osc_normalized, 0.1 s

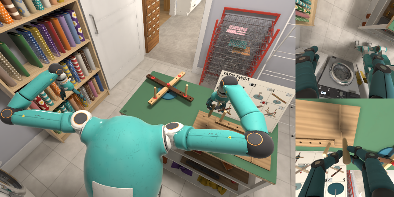R 336 -460 208, 16 2 -99, 22 97 6, 5, tips 0 -12 145, 12 13 147, -12 7 146. L 301 428 210, 0 0 -100, 0 -100 0, 126, tips 0 75 145, 12 -74 147, -12 -74 147. Base. Camera -281 -205 955, 64 15 -75, 16 -99 -5

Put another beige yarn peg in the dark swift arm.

[0.000, 0.000, 0.000, 0.000, 0.000, 0.000, 1.00, 0.000, 0.000, 0.000, 0.000, 0.000, 0.000, 0.000, 0.000, 0.000, 0.000, 0.000, 0.000, 0.000, 0.000, 0.000, -1.00, 0.000, 0.000, 0.000, 0.000, 0.000, 0.000, 0.000, 0.000, 0.000, 0.038, 0.100, 0.016]
